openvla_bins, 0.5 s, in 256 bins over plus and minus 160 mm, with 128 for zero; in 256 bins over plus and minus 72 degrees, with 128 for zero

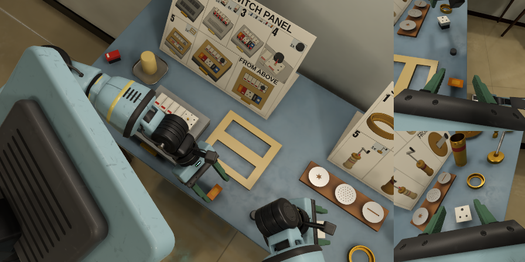R 320 243 958, 71 26 66, -3 94 -34, 66. L 47 149 995, 53 69 49, -67 70 -25, 65. Base. Camera 1082, -1 -34 -94

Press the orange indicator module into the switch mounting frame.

128 128 128 128 128 128 153 128 135 149 128 128 128 150 128 128 128
